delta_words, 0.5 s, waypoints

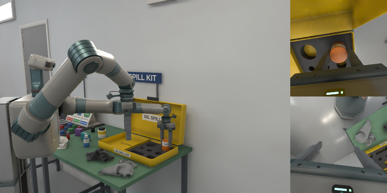R -94 375 1162, 0 100 0, -14 0 99, 128. L 143 622 1660, 0 100 0, 74 0 -67, 57. Base. Camera 697, 0 16 99, 100 1 0

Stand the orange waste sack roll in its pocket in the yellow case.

R right 0 tipaway 0 L left 1 down 5 near 1 tipaway 0 open 15 B500500500
